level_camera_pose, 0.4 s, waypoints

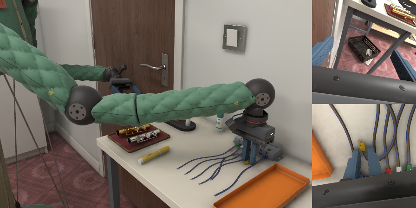R 283 465 734, 0 100 0, -61 0 79, 15. L -135 456 1321, 55 26 -80, -79 -16 -59, 110. Camera 1328, 0 36 93, 100 0 0
R571616433500600500439500579015 L466614580555526420421484441110

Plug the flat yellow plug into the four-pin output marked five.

R571616433500600500439500579000
